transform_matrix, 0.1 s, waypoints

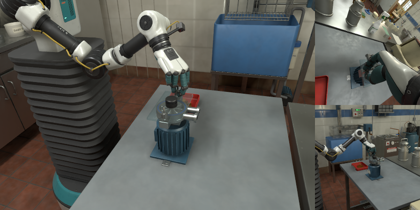R 605 -240 189, 1 0 -100, 79 -62 1, 7, tips 7 35 123, 23 53 124, 6 61 126, -10 43 56, -22 42 51. Base. Camera 754 -887 552, -28 80 -53, 96 29 -6
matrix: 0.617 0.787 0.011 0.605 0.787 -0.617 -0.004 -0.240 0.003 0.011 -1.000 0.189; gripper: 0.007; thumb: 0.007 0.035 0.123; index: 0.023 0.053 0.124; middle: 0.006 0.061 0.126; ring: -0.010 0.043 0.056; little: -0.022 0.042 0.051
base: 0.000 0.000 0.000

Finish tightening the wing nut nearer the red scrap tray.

matrix: 0.629 0.777 0.001 0.602 0.777 -0.629 -0.006 -0.243 -0.004 0.005 -1.000 0.187; gripper: 0.000; thumb: 0.018 0.050 0.118; index: 0.022 0.051 0.122; middle: 0.005 0.051 0.122; little: -0.021 0.041 0.051
